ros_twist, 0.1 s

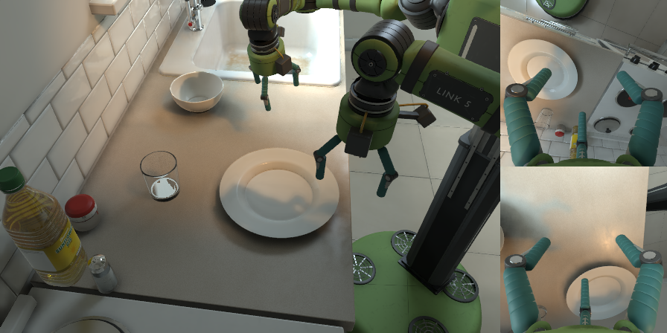R 341 -388 121, -24 -3 -97, -89 41 20, 102. L 477 -17 221, 0 0 -100, 0 100 0, 102. Camera 894 263 725, -41 -57 -71, -80 60 -2

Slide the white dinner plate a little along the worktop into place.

right_twist: {linear: {x: 0.052, y: 0.082, z: -0.069}, angular: {x: 0.09, y: 0.20, z: 0.68}}
right_gripper: {position: 0.102}
left_twist: {linear: {x: 0.000, y: 0.000, z: 0.000}, angular: {x: 0.00, y: 0.00, z: 0.00}}
left_gripper: {position: 0.102}
